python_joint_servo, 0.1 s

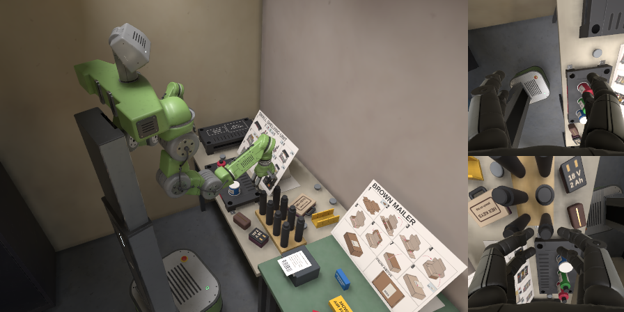R joints 4 -16 58 67 55 -141 -113, 475 -224 937, 0 0 -100, -96 27 0, 36, tips 19 -26 146, 18 26 147, -18 26 146, -18 -26 146. L joints 30 -34 84 65 117 152 -118, 385 371 1000, 0 0 -100, 91 -43 0, 126, tips 18 74 147, 18 -74 147, -18 -74 147, -18 74 147. Torso joints 795. Base. Camera -321 -1036 2022, 48 62 -62, 78 -63 -3
right.servo_j([0.067, -0.274, 1.019, 1.171, 0.959, -2.469, -1.978])
right.gripper.move(0.036)
right.move_thumb(0.019, -0.026, 0.146)
right.move_index(0.018, 0.026, 0.147)
right.move_middle(-0.018, 0.026, 0.146)
right.move_ring(-0.018, -0.026, 0.146)
left.servo_j([0.522, -0.601, 1.465, 1.128, 2.042, 2.645, -2.062])
left.gripper.move(0.126)
left.move_thumb(0.018, 0.074, 0.147)
left.move_index(0.018, -0.074, 0.147)
left.move_middle(-0.018, -0.074, 0.147)
left.move_ring(-0.018, 0.074, 0.147)
torso.move(0.795)
base.move(0.000, 0.000, 0.000)

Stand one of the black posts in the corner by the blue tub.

right.servo_j([0.067, -0.249, 0.938, 1.184, 0.899, -2.388, -2.037])
right.move_thumb(0.019, -0.026, 0.147)
right.move_middle(-0.018, 0.027, 0.146)
right.move_ring(-0.018, -0.027, 0.146)
